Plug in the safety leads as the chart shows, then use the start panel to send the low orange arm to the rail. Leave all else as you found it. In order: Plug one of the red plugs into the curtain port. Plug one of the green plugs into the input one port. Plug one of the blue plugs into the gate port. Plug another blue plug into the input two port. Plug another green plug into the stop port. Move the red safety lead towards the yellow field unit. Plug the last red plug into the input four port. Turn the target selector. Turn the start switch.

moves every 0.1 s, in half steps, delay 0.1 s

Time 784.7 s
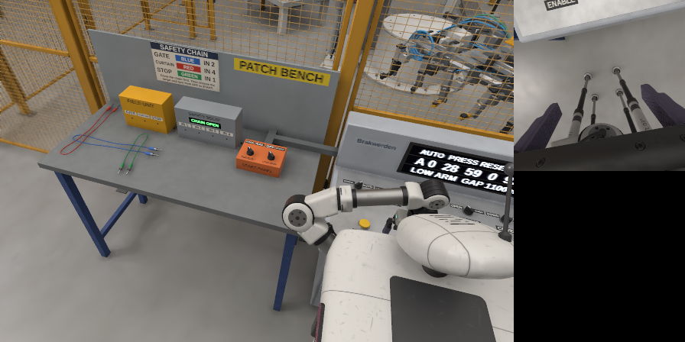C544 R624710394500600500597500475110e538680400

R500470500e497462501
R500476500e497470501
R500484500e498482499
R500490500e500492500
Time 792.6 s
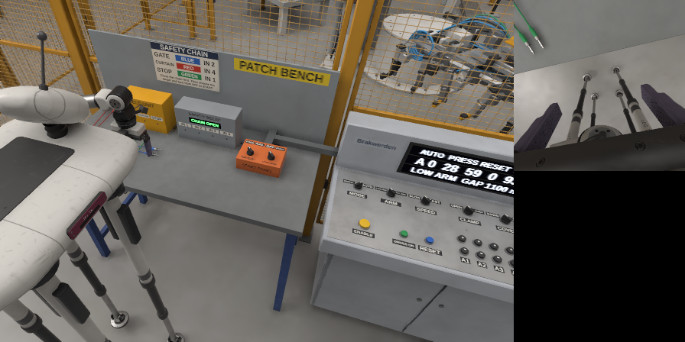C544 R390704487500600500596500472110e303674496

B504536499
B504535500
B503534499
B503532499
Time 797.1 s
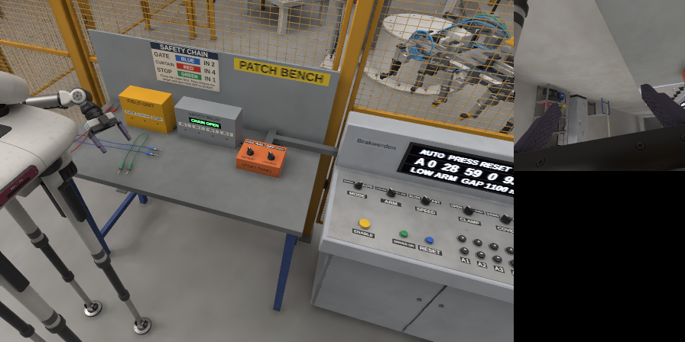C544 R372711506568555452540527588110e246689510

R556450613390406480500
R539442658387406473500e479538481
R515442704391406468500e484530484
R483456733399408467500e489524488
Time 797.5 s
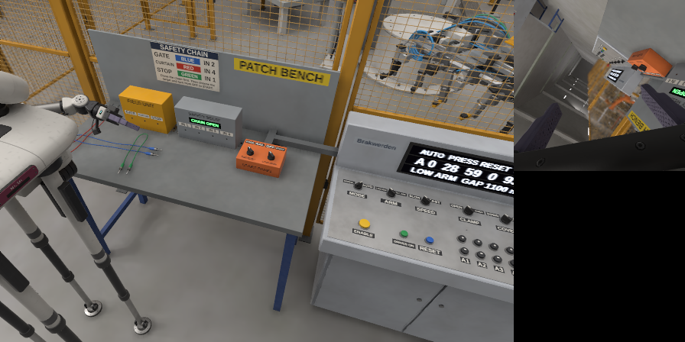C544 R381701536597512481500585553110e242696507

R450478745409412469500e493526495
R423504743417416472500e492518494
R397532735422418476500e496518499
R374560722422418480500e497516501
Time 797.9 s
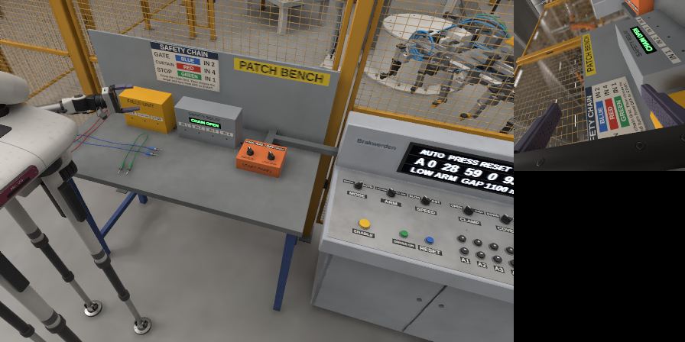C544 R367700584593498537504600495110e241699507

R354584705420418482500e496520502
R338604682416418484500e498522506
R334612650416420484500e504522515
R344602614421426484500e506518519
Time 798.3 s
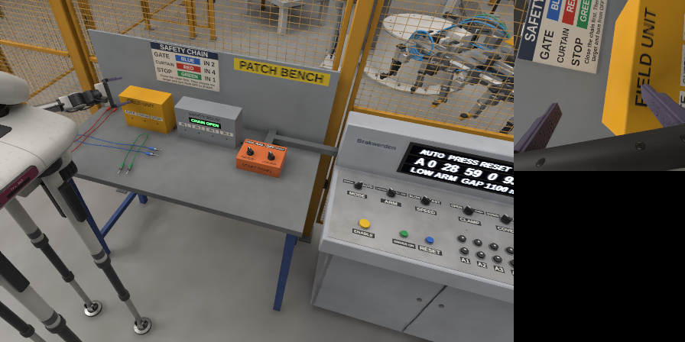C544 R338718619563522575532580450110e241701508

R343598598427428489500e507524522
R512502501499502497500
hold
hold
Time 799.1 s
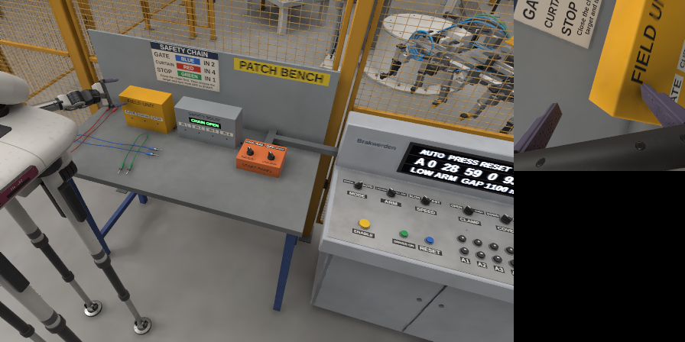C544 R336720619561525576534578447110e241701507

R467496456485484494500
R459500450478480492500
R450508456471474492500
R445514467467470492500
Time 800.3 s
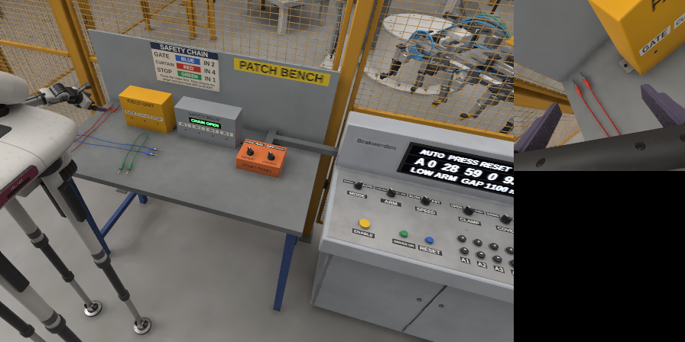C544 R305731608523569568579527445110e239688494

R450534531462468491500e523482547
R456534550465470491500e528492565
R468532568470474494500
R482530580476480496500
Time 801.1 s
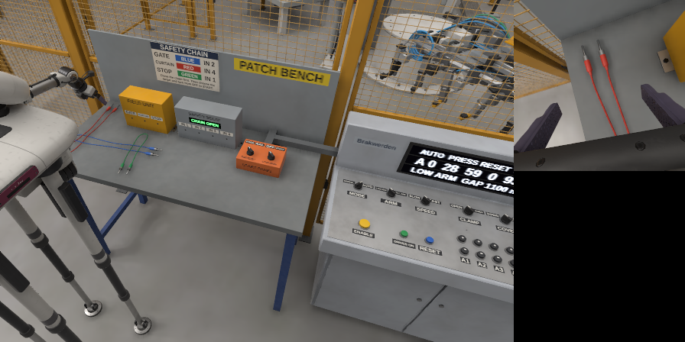C544 R294743634513589544594503467110e254691524

R497514551492492497500
R497510529496494499500
R496504512
hold
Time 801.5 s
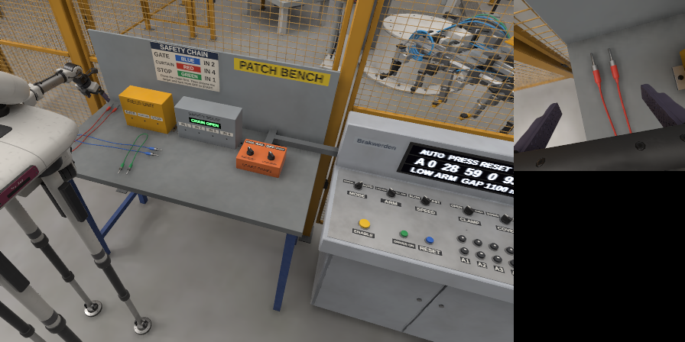C544 R293745642512591541596500471110e260694531

hold
hold
R502510508500500500460
R503520514500500500460
R505528518500500500460
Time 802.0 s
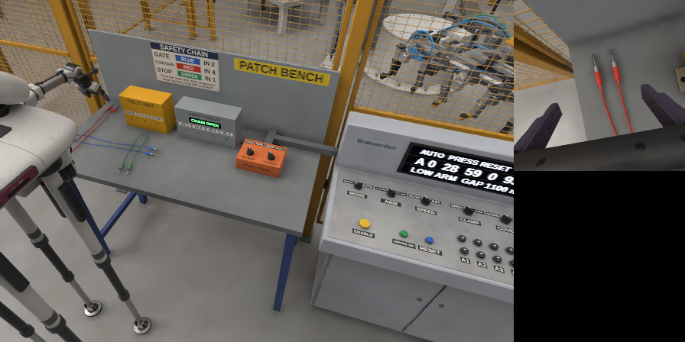C544 R294747643512590541596500471106e260695533

R505526518500498500460
R504526519500498500460
R504526519500498500460
R504528519500498500471e514510515
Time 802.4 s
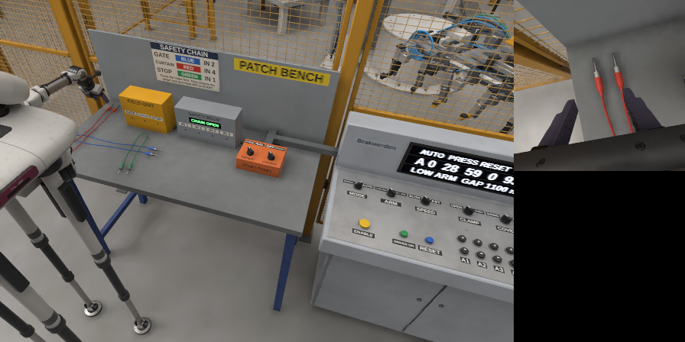C544 R294752647512591541596500472049e263699536

R505528518
R506526519
R505528518
R503528517
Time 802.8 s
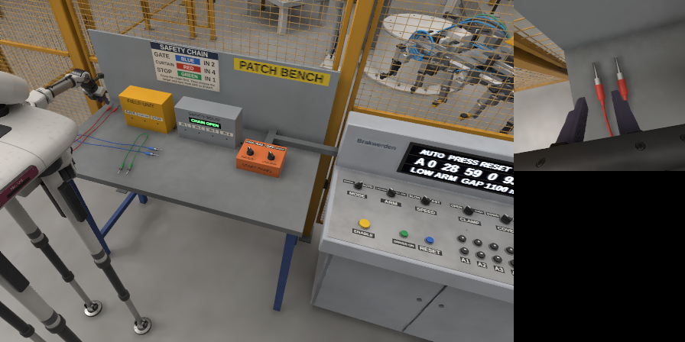C544 R295758651512591541596500473034e266702539

R503530514500498500500
R502532511
R503534507
R502534501
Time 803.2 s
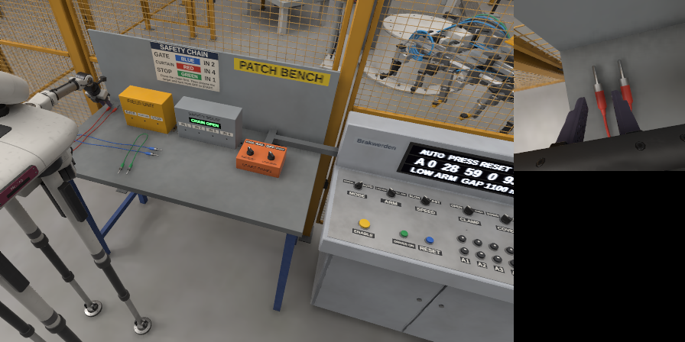C544 R296764653511591541596500474034e268706541

R500532500
R498518499
R500506500
hold
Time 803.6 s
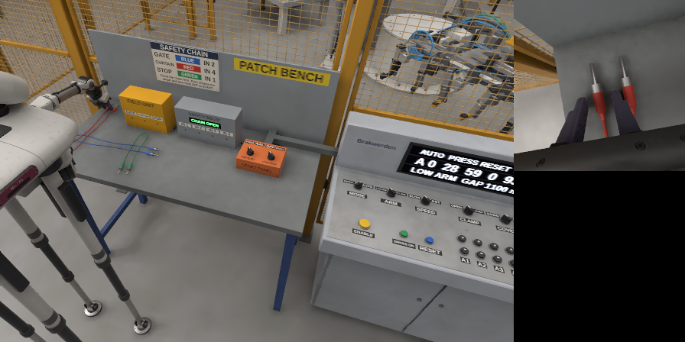C544 R296768653511591541596500474034e267708542

R500500500
Re502494501
hold
hold
hold
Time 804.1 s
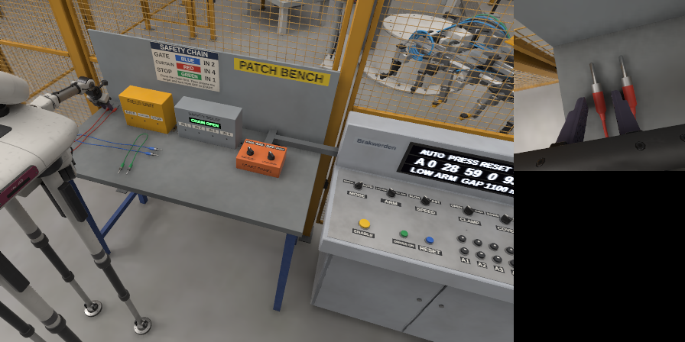C544 R296768653511591541596500474034e268708542

hold
hold
hold
R503500499
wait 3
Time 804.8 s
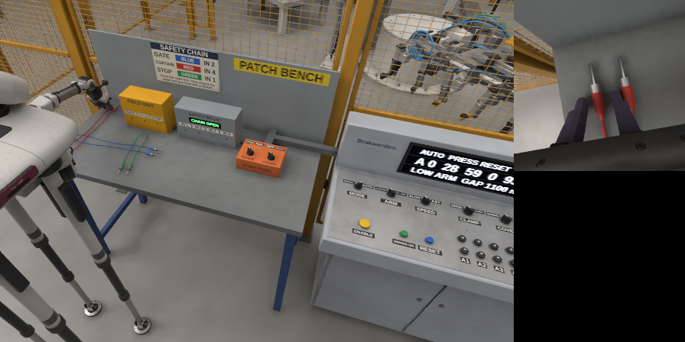C544 R296768653511591541596500474034e268708542

R498500499500500500466
R498500496
hold
R499496497
R498478499
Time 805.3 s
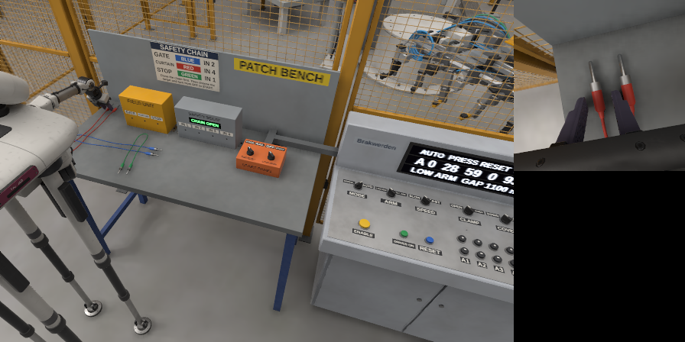C544 R296768652511591541596500474020e267707541

R499458497
R497432491e494462488
R493416478e486452481
R487414455e468444461
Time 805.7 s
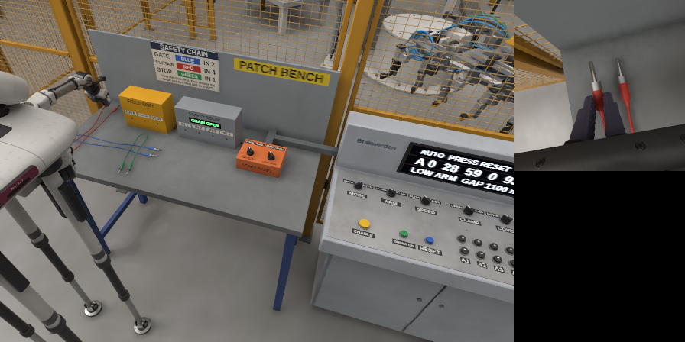C544 R295756650511590541596500474013e265701539

R482428427e448448438
R478456402500502500500e433454418
R474478385e429464402
R476494376498504499500e433470396
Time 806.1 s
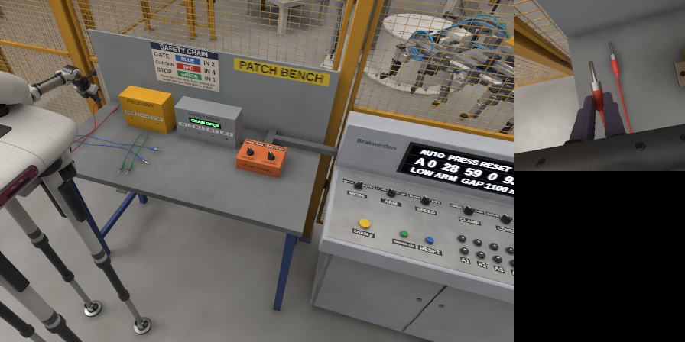C544 R291746632511590542596501473013e253691523

R485498373e442474394
R509500378e453484407
R536500384497502501500e462502425
R568502404e482498459
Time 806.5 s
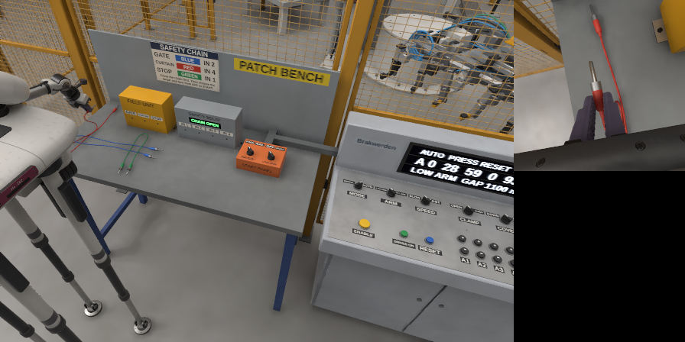C544 R292745608511591541596501472013e243688504

R595502425e496504492
R615502446e509508526
R623502458498502499500e520500545
R623504466e530496559
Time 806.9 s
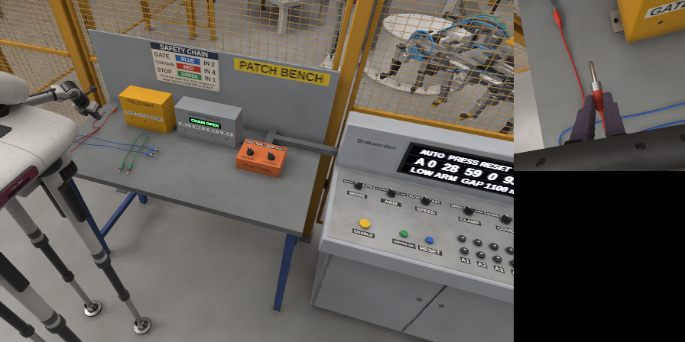C544 R314746595511591540596501471013e244688507

R623502466e535510570
R623502466498500499500
R619504468
R609516475e563482570
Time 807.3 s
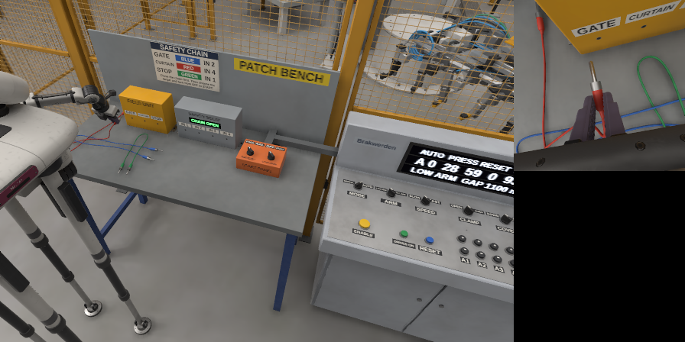C544 R338746588512591539596500471013e253688521

R594530487
R562542501
R531544512
R509530508
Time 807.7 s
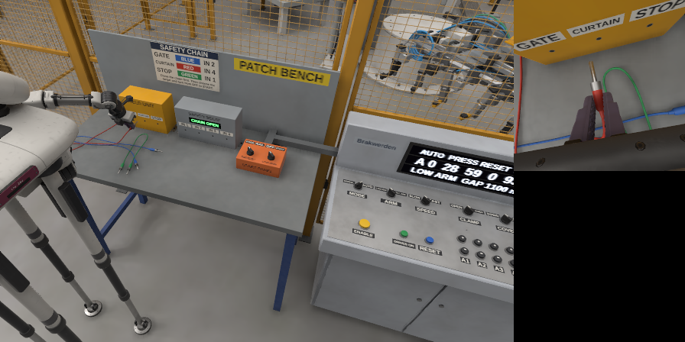C544 R352754588512591539596500471013e262689532

hold
R500500500499500502500
hold
hold
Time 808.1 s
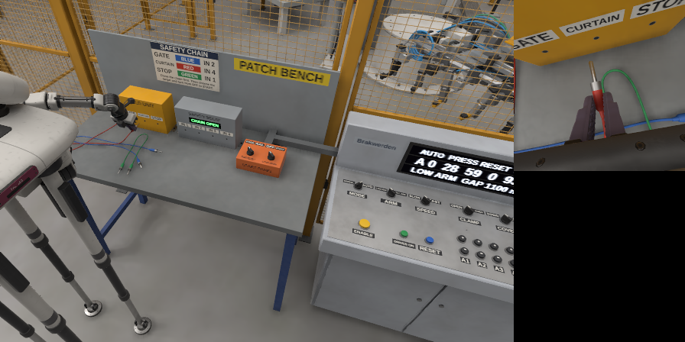C544 R353755588511592538596500471013e263689533

hold
hold
hold
hold
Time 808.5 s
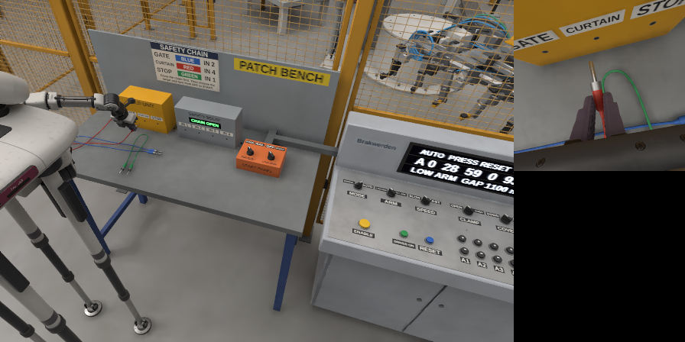C544 R352755588511592538596500471013e263689533

hold
hold
hold
hold
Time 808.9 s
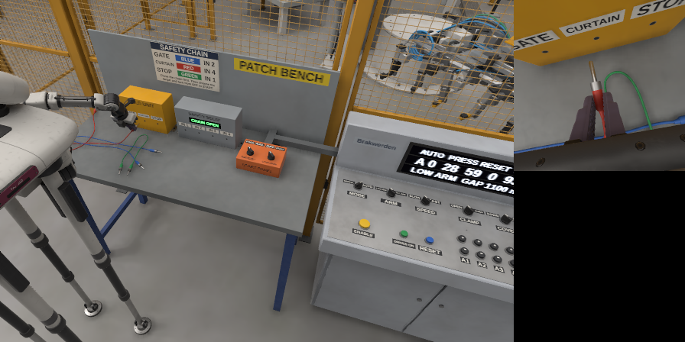C544 R352755588511592538596500471013e263689533

hold
hold
hold
hold
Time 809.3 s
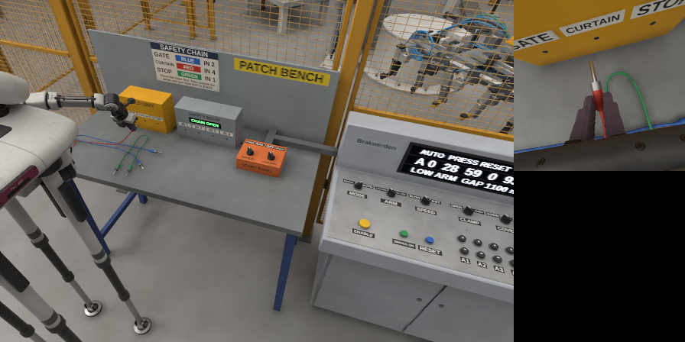C544 R352755588511592538596500471013e263689533

hold
hold
hold
hold
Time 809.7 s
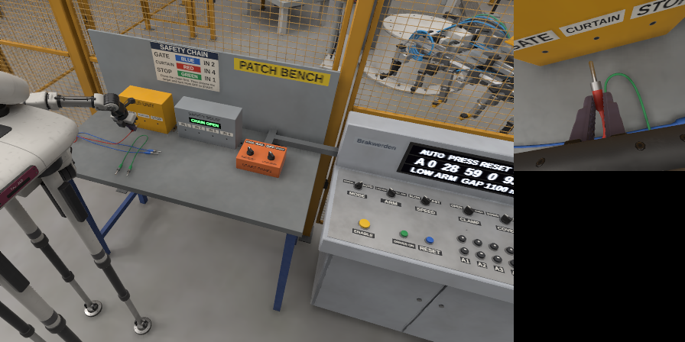C544 R352755588511592538596500471013e263689533

R512500508
R522500518
R527500524
R523500523500498500500
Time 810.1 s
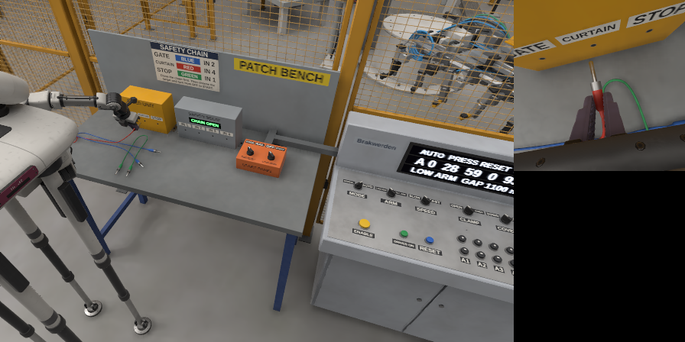C544 R356755591511592538596500471013e266690536

R516500523e519498515
R510502521e516496511
R506500519
R506500519
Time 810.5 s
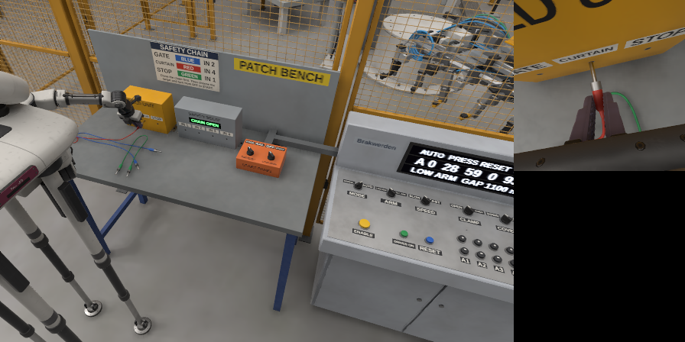C544 R358755595511592538596500472013e269690538

R506500519
R505500518
R505500521
R507500522
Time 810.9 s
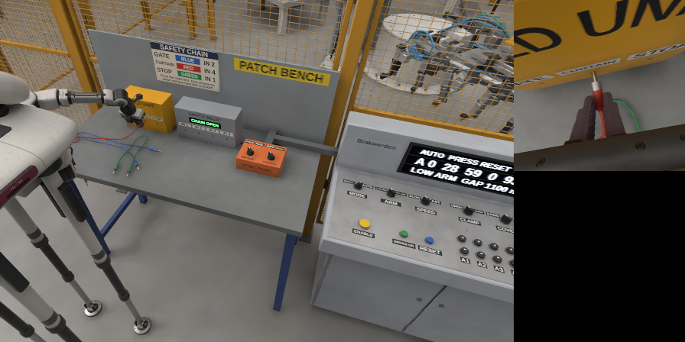C544 R359755599511592538596500472013e271691540

R507500522503500499500
R508500527
R508500527
R506500526
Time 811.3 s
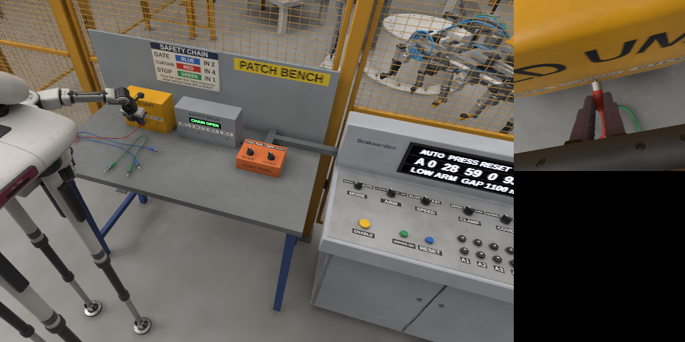C544 R360755601510592537596501472013e273692542

R507500522
R505500518
R503500509
R501500503
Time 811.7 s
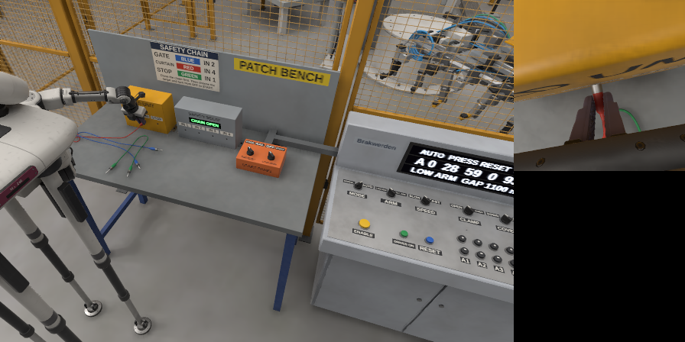C544 R361755602510592537596501472013e273692542

R500500500
R499500497
hold
R499500497
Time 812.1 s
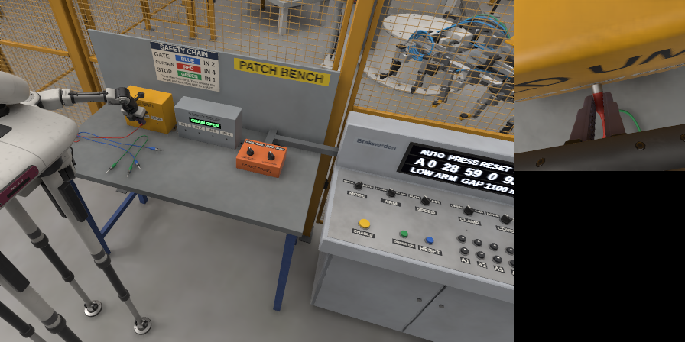C544 R360755602511592539596500472013e272692542

hold
hold
hold
R499500497500500500521
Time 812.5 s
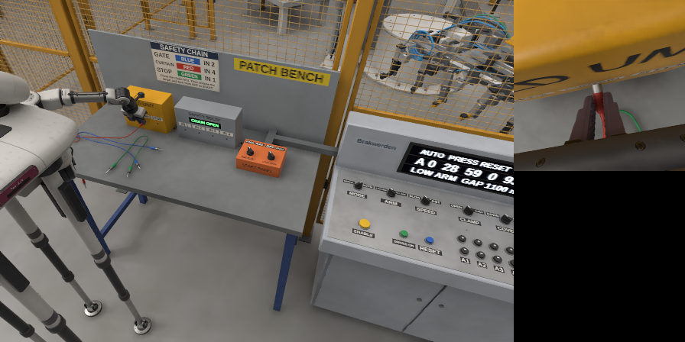C544 R360755602511591539596500472013e272692542

hold
hold
hold
hold
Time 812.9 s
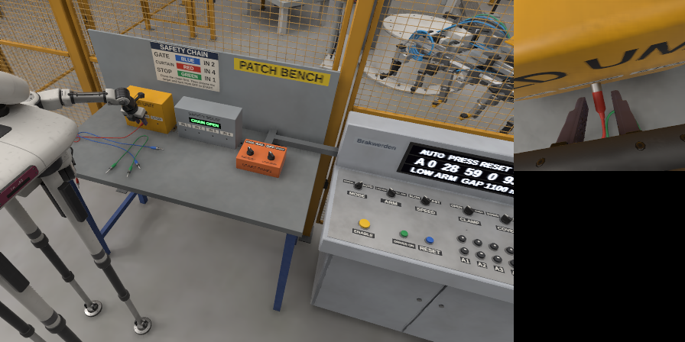C544 R360755602511591539596500472034e272692541

hold
hold
hold
hold
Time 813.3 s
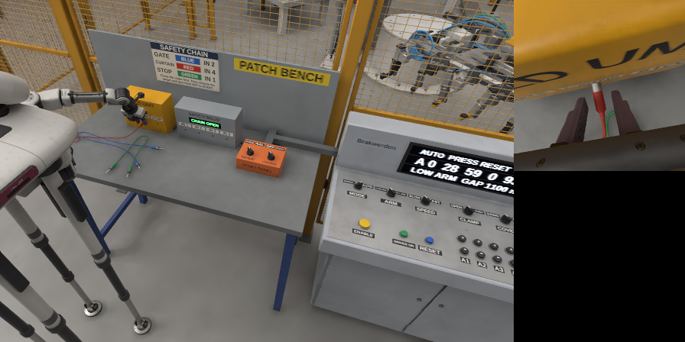C544 R360755602511591539596500472034e272692541

hold
hold
hold
hold
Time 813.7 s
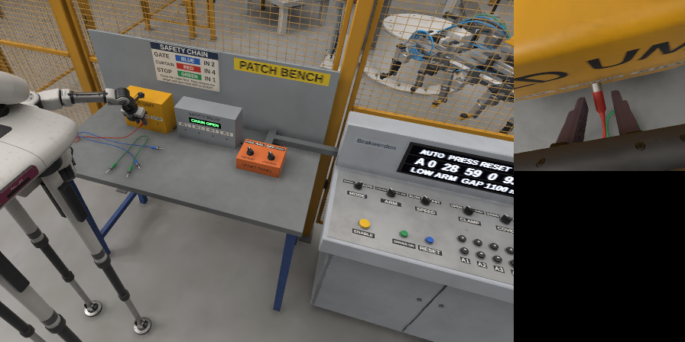C544 R360755602511591539596500472034e272692541

hold
R497480491e497480491
R489460480
R465440476
